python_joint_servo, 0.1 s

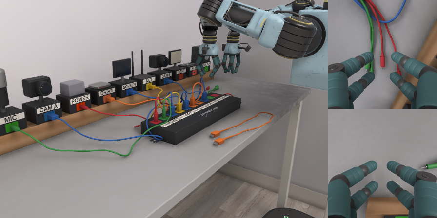R joints 109 39 -115 87 105 -78 -53, 532 -205 67, 0 0 -100, -11 99 0, 13, tips 19 -15 131, 19 14 130, -19 15 131, -19 -15 131. L joints 108 4 -114 67 115 -76 -102, 529 -12 82, 2 -1 -100, 93 37 1, 25, tips 19 21 131, 19 -20 131, -19 -20 131, -19 20 131. Torso joints 577. Base. Camera -275 1095 369, 66 -68 -32, -72 -70 0
right.servo_j([1.895, 0.677, -2.014, 1.514, 1.836, -1.354, -0.928])
right.gripper.move(0.013)
right.move_thumb(0.019, -0.015, 0.131)
right.move_index(0.019, 0.014, 0.130)
right.move_middle(-0.019, 0.015, 0.131)
right.move_ring(-0.019, -0.015, 0.131)
left.servo_j([1.881, 0.068, -1.985, 1.171, 2.010, -1.327, -1.773])
left.gripper.move(0.025)
left.move_thumb(0.019, 0.021, 0.131)
left.move_index(0.019, -0.020, 0.131)
left.move_middle(-0.019, -0.020, 0.131)
left.move_ring(-0.019, 0.020, 0.131)
torso.move(0.577)
base.move(0.000, 0.000, 0.000)

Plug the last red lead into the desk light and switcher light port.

right.servo_j([1.883, 0.680, -2.016, 1.525, 1.826, -1.339, -0.920])
right.move_index(0.019, 0.015, 0.131)
left.servo_j([1.853, 0.044, -1.995, 1.128, 2.011, -1.339, -1.749])
left.move_index(0.019, -0.021, 0.131)
base.move(0.000, 0.000, -0.001)
